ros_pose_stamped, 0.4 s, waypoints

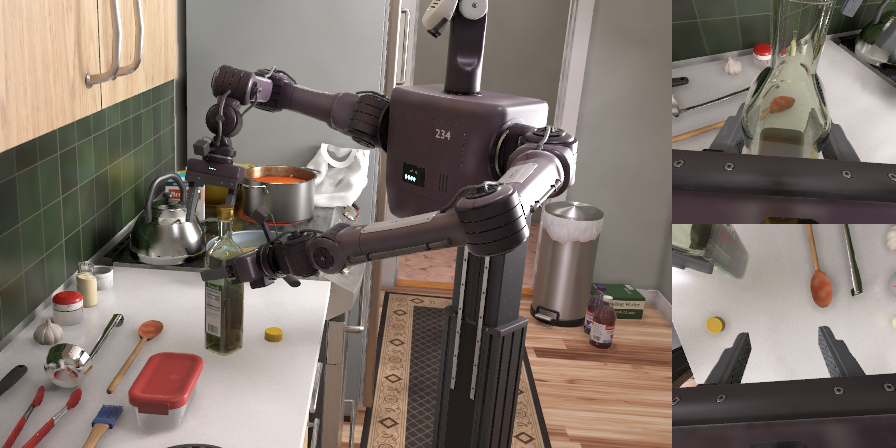R 448 -320 246, 26 10 -96, 59 -81 7, 67. L 503 -190 189, 26 -89 -37, -96 -28 0, 62. Camera 1263 963 718, -64 -70 -30, -75 66 5
right_pose: {position: {x: 0.4481, y: -0.3204, z: 0.2458}, orientation: {x: -0.940, y: -0.311, z: -0.140, w: 0.007}}
right_gripper: {position: 0.0674}
left_pose: {position: {x: 0.5033, y: -0.1901, z: 0.1889}, orientation: {x: 0.662, y: -0.499, z: 0.448, w: 0.335}}
left_gripper: {position: 0.0617}

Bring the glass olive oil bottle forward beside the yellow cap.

right_pose: {position: {x: 0.3484, y: -0.2297, z: 0.3152}, orientation: {x: -0.954, y: -0.289, z: -0.081, w: 0.005}}
left_pose: {position: {x: 0.3970, y: -0.1448, z: 0.1858}, orientation: {x: 0.660, y: -0.499, z: 0.450, w: 0.336}}
left_gripper: {position: 0.0513}
